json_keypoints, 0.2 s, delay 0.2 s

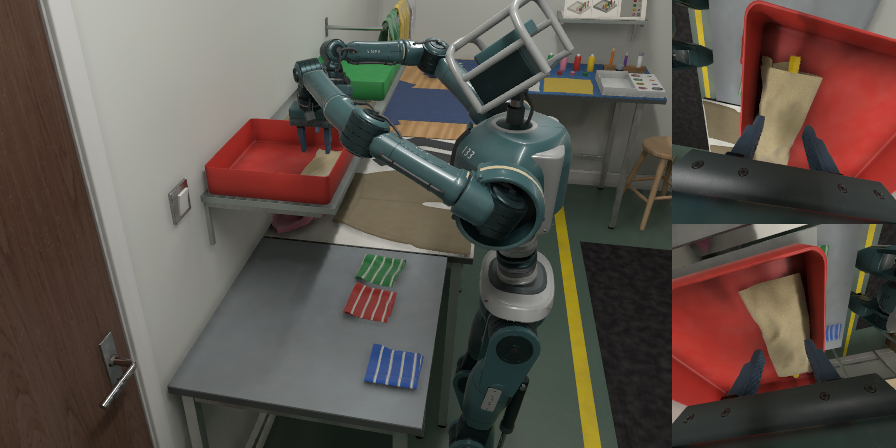R 511 -203 452, -1 34 -94, -100 0 0, 56. L 513 -71 452, 0 -14 -99, 100 1 0, 53. Base. Camera 87 1351 1095, 22 -83 -51, -97 -24 -3
{"right": {"points": [511.5, -243.4, 564.8, 548.7, -202.3, 451.8, 473.0, -202.7, 452.2]}, "left": {"points": [513.1, -54.2, 571.0, 549.2, -70.5, 451.9, 476.2, -70.9, 452.3]}, "base": [0.0, 0.0, 0.000]}

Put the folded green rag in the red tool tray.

{"right": {"points": [461.9, -246.3, 586.5, 495.9, -212.6, 471.1, 426.5, -213.0, 471.5]}, "left": {"points": [512.7, -46.9, 571.8, 547.8, -61.8, 452.7, 477.8, -62.2, 452.7]}, "base": [0.0, -0.1, 0.000]}
